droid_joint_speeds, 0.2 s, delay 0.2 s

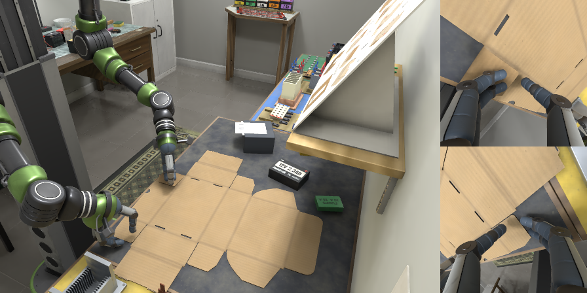R joints 22 -17 91 63 -72 81, 386 -206 29, 20 30 -93, -52 -78 -36, 30, tips 0 -21 146, 12 19 147, -12 33 148. L joints -13 -19 91 68 -39 96, 385 32 32, 22 -31 -93, 54 -75 38, 23, tips 0 21 146, 12 -20 147, -12 -18 146. Torso joints 792. Base. Camera 814 -630 691, -31 77 -57, 92 39 3

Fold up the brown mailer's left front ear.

[-0.06, -0.02, 0.19, -0.08, -0.05, 0.25, 0.81, 0.000, 0.000, 0.000, 0.000, 0.000, 0.000, 0.000, -0.020, -0.006, 0.00, 0.00, 0.00, 0.01, 0.00, -0.01, 0.70, 0.000, 0.000, 0.000, 0.000, 0.000, 0.000, 0.000, -0.004, 0.005, 0.001, 0.000, 0.000, 0.00]
